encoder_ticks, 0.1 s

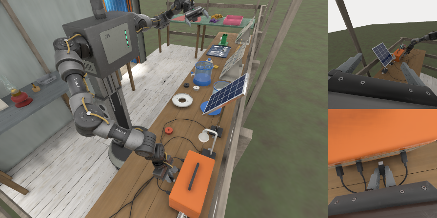R joints 64 35 -90 59 -46 -16 104, 658 -362 850, 35 2 -94, 6 -100 0, 16. L joints -23 75 58 117 -48 31 -113, 452 432 1370, 66 -73 -19, -74 -59 -32, 110. Torso joints 874. Camera 825 -646 1635, -39 62 -68, 87 50 -4
2778,2446,1021,2716,1525,1869,3229,16,1790,2899,2708,3385,1498,2406,760,110,874

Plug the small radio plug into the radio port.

2778,2443,1021,2711,1525,1870,3228,0,1790,2899,2707,3384,1498,2406,759,110,874
